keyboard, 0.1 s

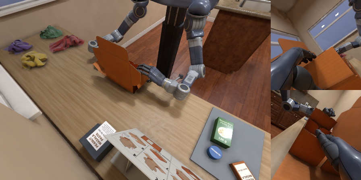R -162 627 700, 44 86 -26, 61 -50 -62, 27, tips 56 104 74, 26 139 103, 4 154 102, -17 145 98, -39 123 85. L 43 517 525, -67 54 50, 43 84 -33, 95, tips 15 8 124, 21 -102 126, 4 -102 126, -12 -102 121, -28 -101 104. Base. Camera 638, -2 79 61, 100 2 0

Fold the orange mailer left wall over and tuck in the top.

R> z3 L> a4 r4 w4 j1 x1
